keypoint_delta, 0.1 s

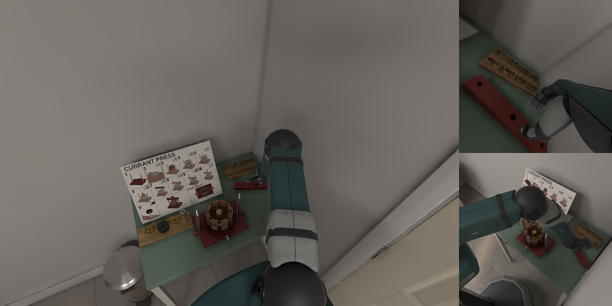R 163 951 717, 9 100 3, -2 -3 100, 44, tips 16 18 124, 21 77 125, 4 77 125. Base. Camera 1014, 0 72 69, 100 0 0

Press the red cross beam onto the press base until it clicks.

R479497501487494475490505484t500500500i500500500 B500500500
